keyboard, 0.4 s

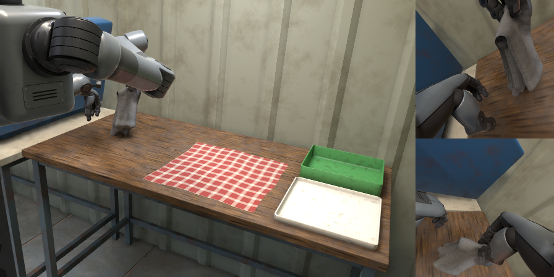R -289 381 1458, -1 100 0, -26 0 97, 2, tips 15 33 124, 24 51 125, 6 52 125, -13 48 121. L -437 495 1422, -1 100 -2, -8 -2 -100, 46, tips 17 -15 123, 26 -78 124, 6 -78 124, -15 -78 121. Base. Camera 587, 2 37 93, 100 -6 0

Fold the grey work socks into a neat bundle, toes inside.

R> d16 f32 s58 x2
